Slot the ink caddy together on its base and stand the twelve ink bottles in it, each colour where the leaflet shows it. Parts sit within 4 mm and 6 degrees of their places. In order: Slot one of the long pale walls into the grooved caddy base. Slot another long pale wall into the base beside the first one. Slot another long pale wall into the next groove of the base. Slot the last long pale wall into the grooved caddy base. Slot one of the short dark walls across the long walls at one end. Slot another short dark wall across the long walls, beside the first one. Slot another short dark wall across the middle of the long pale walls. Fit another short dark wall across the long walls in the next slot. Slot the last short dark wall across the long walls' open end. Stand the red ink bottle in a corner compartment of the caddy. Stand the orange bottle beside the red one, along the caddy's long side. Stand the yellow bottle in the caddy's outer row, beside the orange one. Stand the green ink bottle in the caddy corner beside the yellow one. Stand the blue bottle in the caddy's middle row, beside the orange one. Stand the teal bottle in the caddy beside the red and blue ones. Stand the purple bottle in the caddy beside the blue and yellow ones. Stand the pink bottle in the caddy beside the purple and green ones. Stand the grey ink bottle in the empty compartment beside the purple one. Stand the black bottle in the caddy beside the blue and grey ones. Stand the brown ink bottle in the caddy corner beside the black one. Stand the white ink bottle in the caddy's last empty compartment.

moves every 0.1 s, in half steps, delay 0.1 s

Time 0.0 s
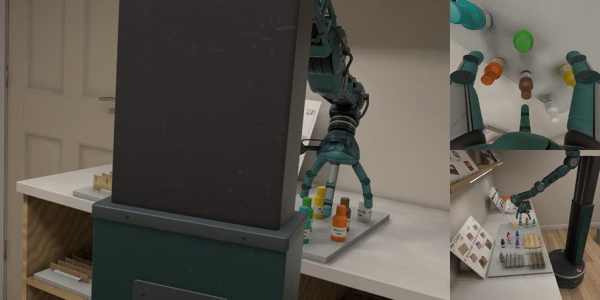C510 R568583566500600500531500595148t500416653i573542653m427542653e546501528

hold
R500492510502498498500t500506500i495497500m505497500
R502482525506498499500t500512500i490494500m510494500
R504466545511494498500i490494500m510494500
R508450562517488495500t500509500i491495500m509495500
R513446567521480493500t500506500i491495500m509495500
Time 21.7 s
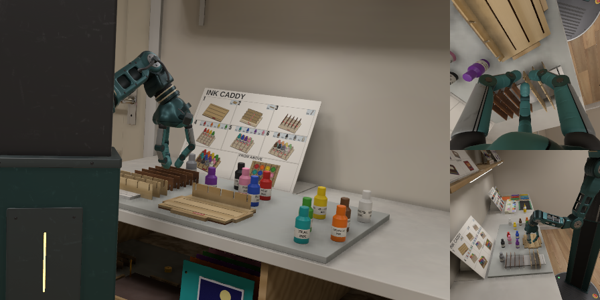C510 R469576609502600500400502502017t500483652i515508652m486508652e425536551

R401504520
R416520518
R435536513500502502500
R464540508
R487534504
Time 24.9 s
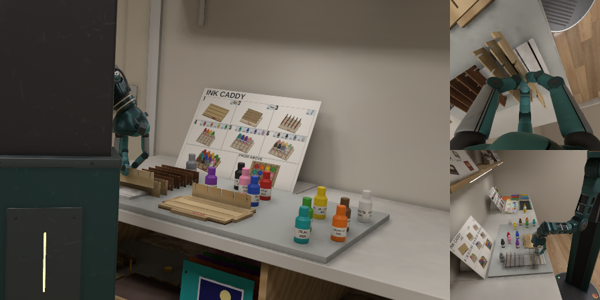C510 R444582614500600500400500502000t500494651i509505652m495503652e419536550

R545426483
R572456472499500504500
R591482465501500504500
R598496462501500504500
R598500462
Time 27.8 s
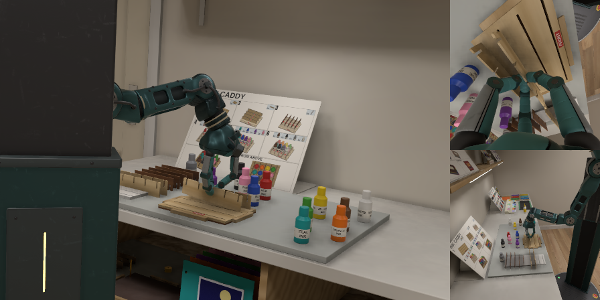C510 R500588593492600503400492503000t500494651i509505652m495503652e437534549

R505502505
hold
R504500499
R503502494498500498500
R501504496497500495500
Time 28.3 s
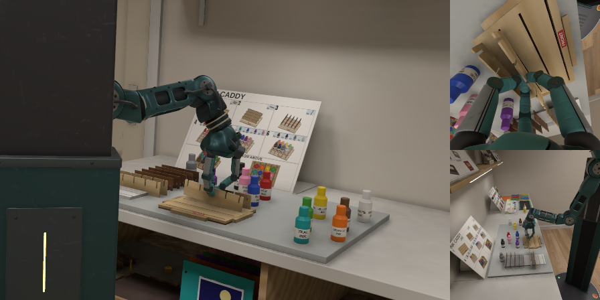C510 R501589594492600503400491503000t500494651i509505652m495503652e438534550

R498506500495498493500
R496508501495500491500
R496508501495500491500
R498508502
R498506502
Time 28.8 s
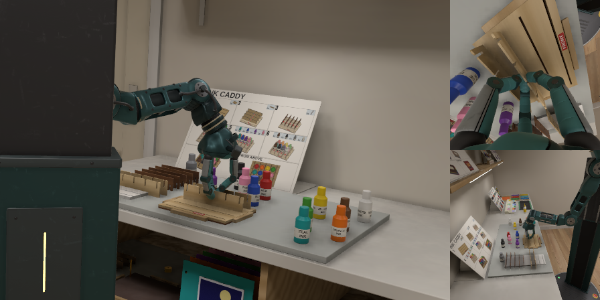C510 R500590593498600499400498503000t500494651i509505652m495503652e436534550

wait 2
Ri463478464m534480464
Rt500520486i471483476m526485476
Rt500503496i489494492m507496492
Rt500491501i504502500m493504500
Rt500489501i506504500m491505501
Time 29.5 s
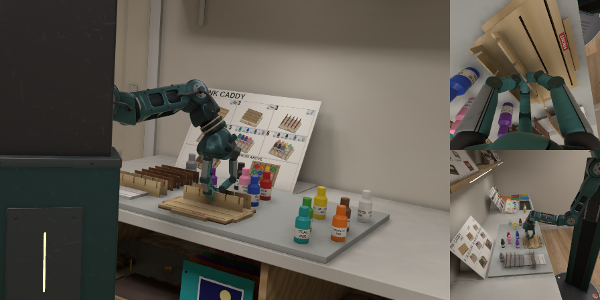C510 R500591593498600499400498503000t500493650i509505652m494503651e435534550

Rt500489502i506504501m490505502
Rm493504502
Rt500499501i501501501m498501501
hold
hold
hold
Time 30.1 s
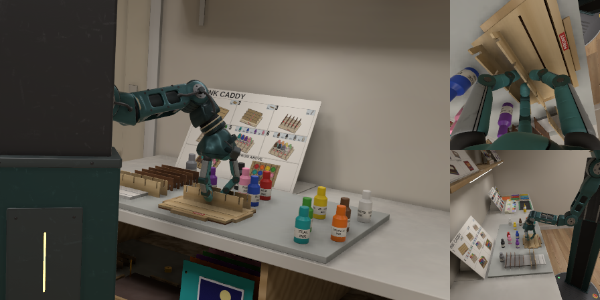C510 R500591594498600499400498503018t500483653i515509653m485509653e435534550

hold
R500498500
hold
R500496500
R500480500
R498460500
R491438505
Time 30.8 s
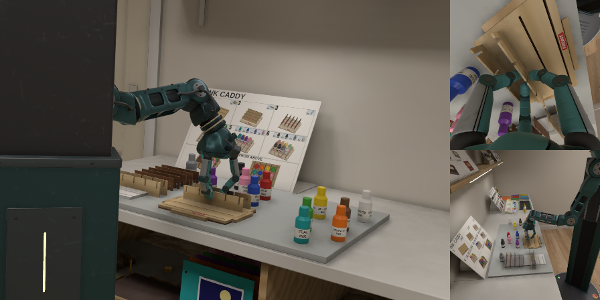C510 R500589593498600499400498503018t500483653i515509653m485509653e435534550

R476428512
R446448529
R417478545500500500500
R400496552
R398500552
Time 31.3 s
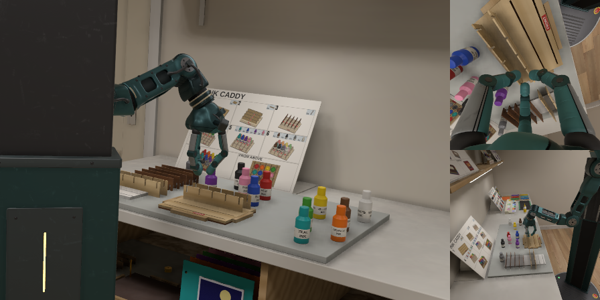C510 R490576599499600499400499503018t500483653i515509653m485509653e432535551

R400502550500500500500
R402502550
R402500550
R404502551502500500500
R413516546
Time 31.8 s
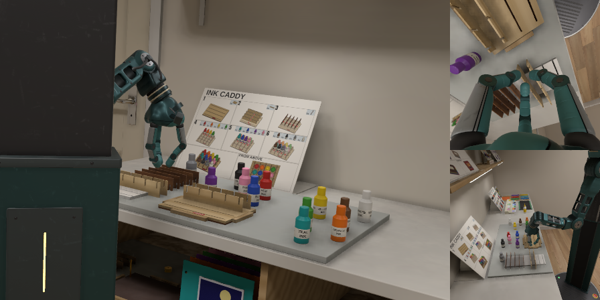C510 R463576613500600499400500503018t500483653i515509653m485509653e424535554

R429532537
R458538523
R484536509
R498522502
hold
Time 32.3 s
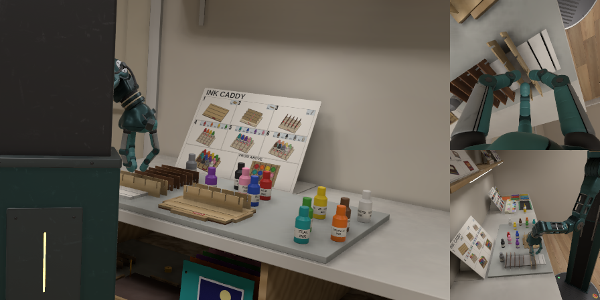C510 R448584621500600500400500503018t500483653i515509653m485509653e420534557

hold
hold
hold
hold
hold
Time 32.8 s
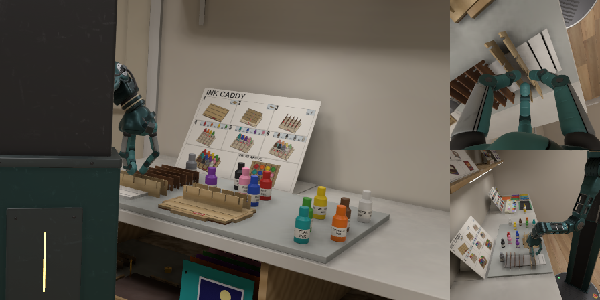C510 R448585621500600500400500503018t500483653i515509653m485509653e420535557

R500514500500498500500
R498530502t500504500i497498500m503498500
R498536502t500506500i495497500m505497500
R500530500
R500518500t500506500i495497500m505497500
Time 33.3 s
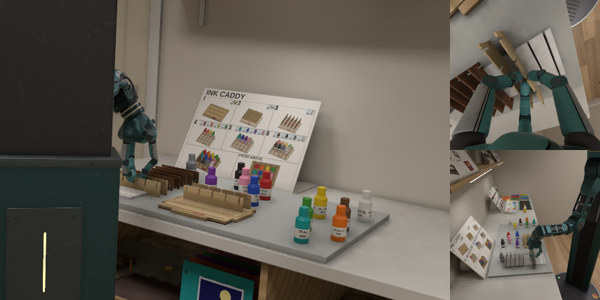C510 R448590621500600500400500502011t500487653i512507653m488507653e420535557

Rt500506500i495497500m505497500
Rt500501499i499499499m505497499
Rt500502499i496498498m503498499
Rt500514492i481489487m516491488
Rt500525484i468481474m529483474
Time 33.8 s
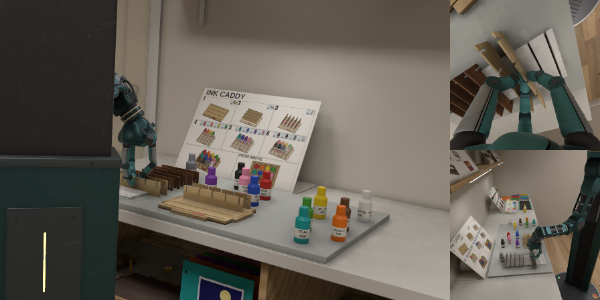C510 R448592621500600500400500502004t500491653i511506654m492504653e420535556

Rt500531476i460477461m537479462
Ri461478462m535480464
Rt500529478
hold
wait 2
R500482500
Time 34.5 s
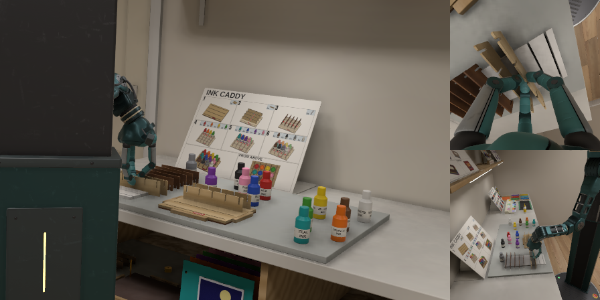C510 R448592621500600500400500502000t500494651i509505652m495503651e420535556

R500462500
R500440500
R505424497
R521420485500500502500
R540428468
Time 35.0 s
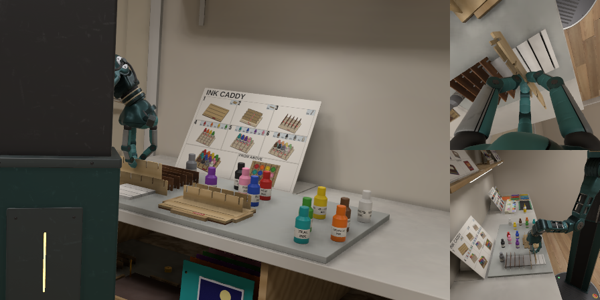C510 R449578621500600500400500502000t500494651i509505652m495503651e421534557

R561456452499500504500
R577484442501500504500
R584498437501500504500
R584500437499500504500
R582500437499500504500
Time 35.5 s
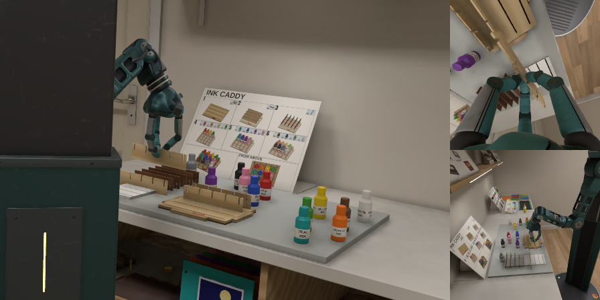C510 R467570607496600501400496502000t500494651i509505652m495503651e425536552

R582500437501500504500
R582500437501500504500
R582504437
R575520442500500502500
R563540452500500502500
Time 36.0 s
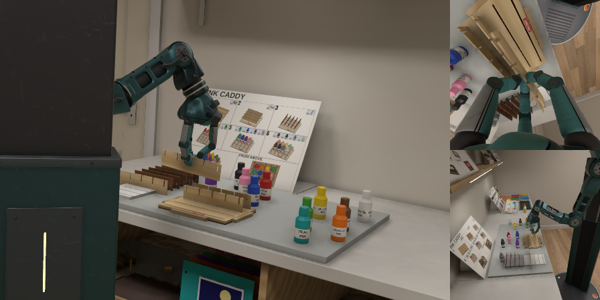C510 R488571590492600502400491502000t500494651i509505652m495503651e431536547

R537560472500500502500
R516570491
R502562498
R498542500
R498520500
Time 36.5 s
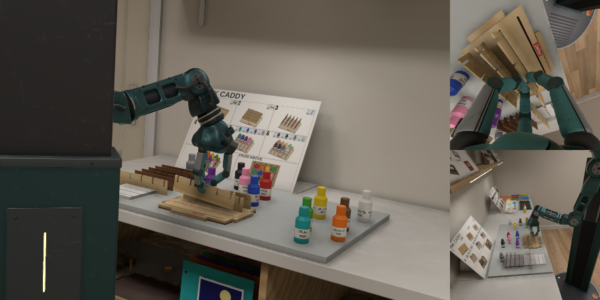C510 R495586585490599502401490502000t500494651i509505652m495503651e432536544

hold
R500500500
hold
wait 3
R498500502500502500500
R497502504
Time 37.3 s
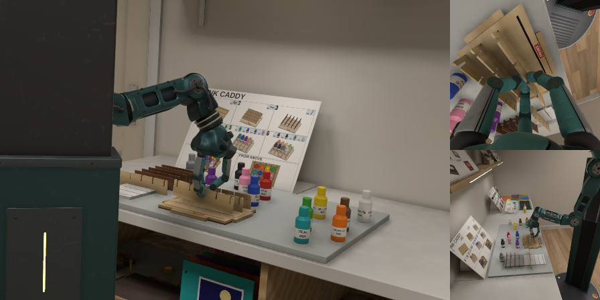C510 R495588585490600502401490502000t500494651i509505652m495503651e431536544

R499506504500500502500
R502510502
R502508502
R504504503
R505500505
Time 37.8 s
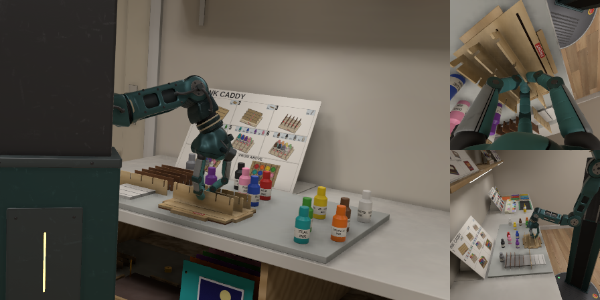C510 R495589585489599502401489503000t500495651i509505652m495503651e432536544

R505500505
R504502499
R503502494498500498500
R503504496497500493500
R498506500497500491500
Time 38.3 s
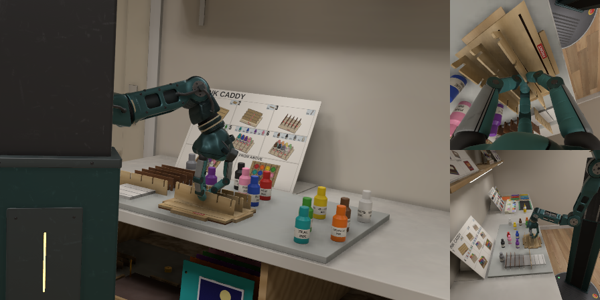C510 R496589585490599501401490503000t500494651i509505652m495503651e432536545

R496508501495500491500
R496508501495500493500
R498508502
R498506502
hold
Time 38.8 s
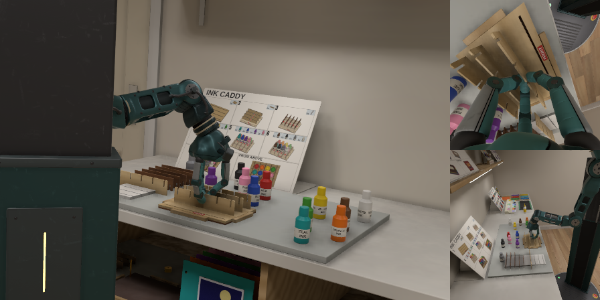C510 R495591585496600498400496503000t500494651i509505652m495503651e430536544

R498502502500500500500
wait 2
Rt500525481i465480467m531482469
Rt500512492i479488484m517490486
Rt500495500i498499497m498501499
Rt500489502i506503500m491505502
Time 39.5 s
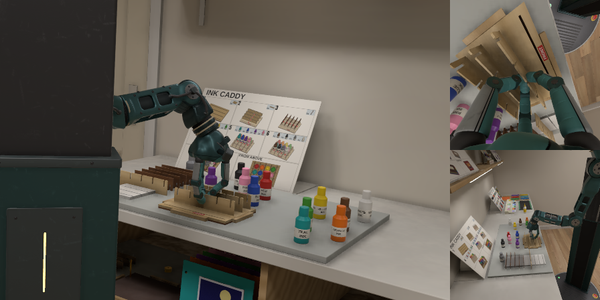C510 R495591586496600498400496503000t500494651i509505652m494503651e430536544

Ri506504500
Rt500492502i506503501m491505502
Rt500497501i503502501m496503501
Ri501500500m499501500
hold
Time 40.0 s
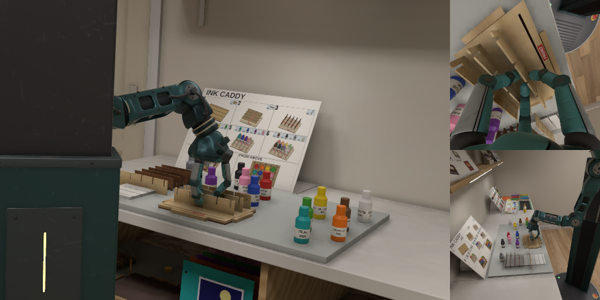C510 R495592586496600498400496503019t500482653i515509653m485509653e430536544

Rt500501500i499499500
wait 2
R500498500
hold
R500488500
R500470500
R497448504
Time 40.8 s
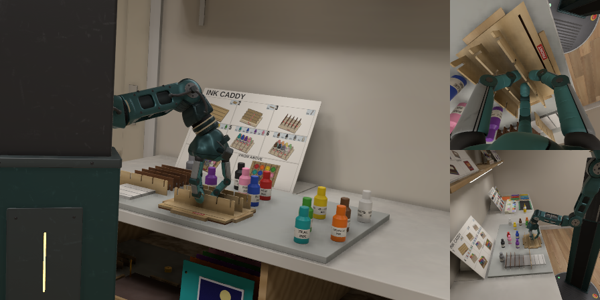C510 R495590586496600498400496503017t500483653i514508653m485509653e430536544

R488426510
R468432531
R442462555500500498500
R423490572
R416500579
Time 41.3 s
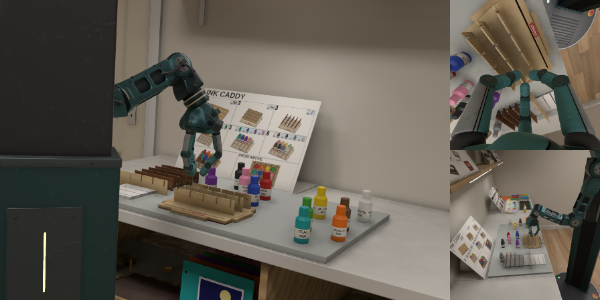C510 R487576594498600498400498503017t500483653i514508653m485509653e430536547

R418500579502500500500
R418500579502500498500
R418500577
R418500577502500500500
R425508572502500500500
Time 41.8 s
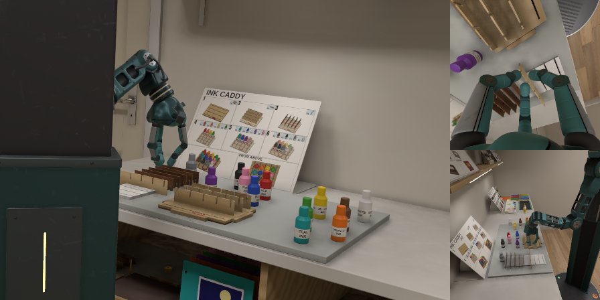C510 R465576615499600499400499503017t500483653i514508653m485509653e426535555

R434524566
R452536547502500498500
R476540524
R493530505
R500514500
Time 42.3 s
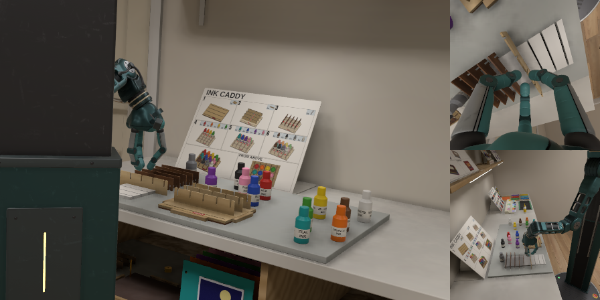C510 R452584627501600500400501503017t500483653i514508653m485509653e422532563

hold
hold
hold
hold
hold
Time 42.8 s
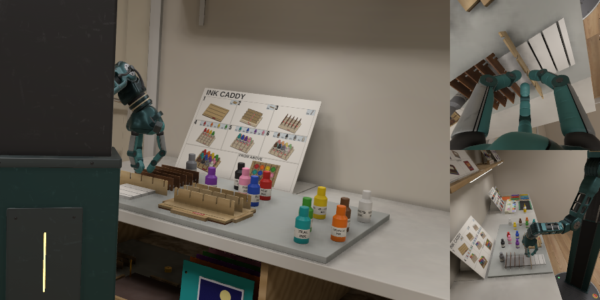C510 R452585627500600500400500503017t500483653i514508653m485509653e422532563

hold
R500514500
R498528500500498500500t500504500i497498500m502499500
R498534500t500506500i495497500m504497500
R500530500t500506500
R500518500t500506500i495497500m505497500
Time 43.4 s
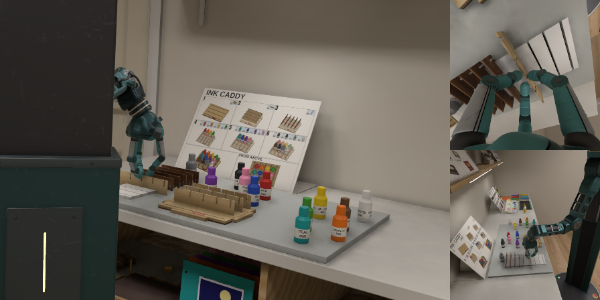C510 R452589627500600500400500502013t500486653i513507653m487508653e422532563

Rt500506500i495497500m505497500
Rt500501499i499500499m505497500
Rm505497500
Rt500509496i489494494m508496495
Rt500521488i474485482m521488483
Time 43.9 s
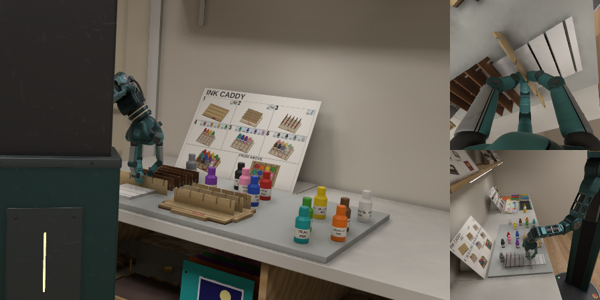C510 R452592627500600500400500502004t500490653i511506653m492504653e422532563

Rt500531479i462478467m533481467
Rt500532476i460477461m536479463
Rm535480464
Ri461478462
hold
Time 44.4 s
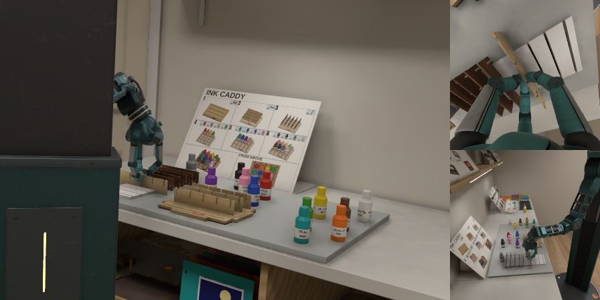C510 R452592627500600500400500502000t500494652i509505652m494503651e422532563

hold
R500482500
R500462500
R500436500
R505420497
R518418477500500502500
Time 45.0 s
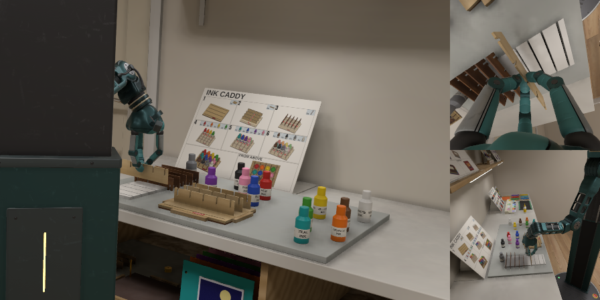C510 R452582627500600501400500502000t500494652i509505652m495503651e422532563

R534430453
R550460431497500504500
R562486419499500504500
R568500412499500504500
R566500412499500504500
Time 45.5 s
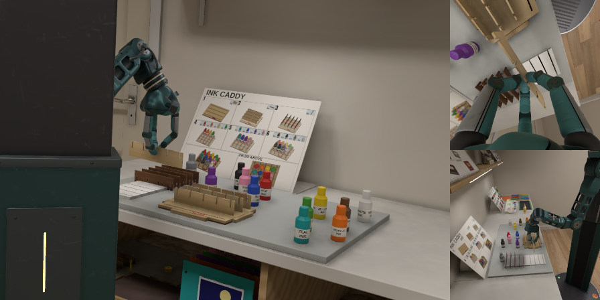C510 R464570612498600501400498502000t500494652i509505652m495503651e425534556

R563500413499500504500
R565500416
R565502414500500502500
R565504416499500504500
R560518421
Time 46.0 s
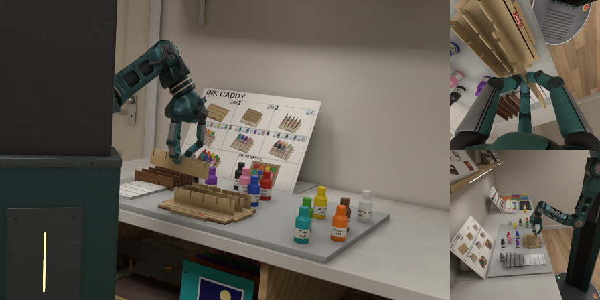C510 R481570589494600501400494502000t500494652i509505652m495503651e426537544

R552536430
R532560455500500500500
R513572482
R503564496498500500500
R500544500
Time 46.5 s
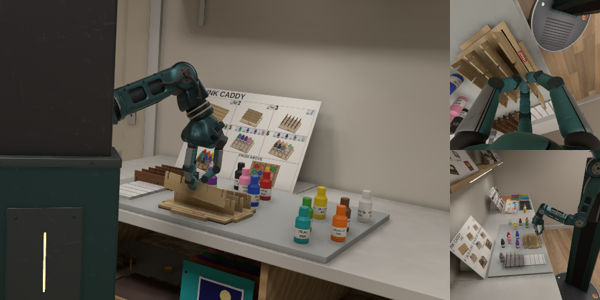C510 R490583577492600501400492502000t500494652i509505652m495503651e425538539

R500522502
hold
hold
hold
hold
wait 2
